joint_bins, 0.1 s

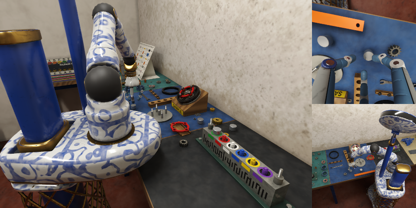R joints -99 49 -16 90 16 45 -13, 80 515 71, 1 -2 -100, 1 100 -2, 45, tips 0 -30 146, 27 15 147, -26 15 147. Torso joints 578. Base. Camera 216 -542 509, 0 91 -41, 100 -2 -4

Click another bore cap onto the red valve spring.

128 129 128 127 128 129 129 81 128 128 128 128 128 128 128 128 128 128 128 128 128
